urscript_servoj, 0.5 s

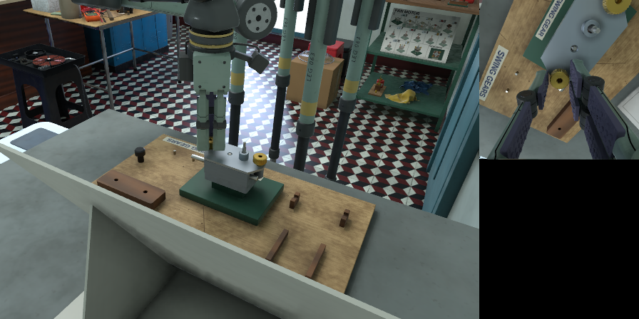R joints 22 101 -76 111 -74 99 -47, 588 258 117, 0 0 -100, 66 75 0, 24. Torso joints 618. Camera 967 666 437, -62 -56 -55, -69 72 5
servoj([0.3787, 1.7706, -1.3208, 1.9315, -1.2909, 1.7248, -0.8254])
rq_move(203)
set_torso([0.618])

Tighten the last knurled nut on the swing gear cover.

servoj([0.3728, 1.7717, -1.3237, 1.9233, -1.2922, 1.7323, -2.0011])
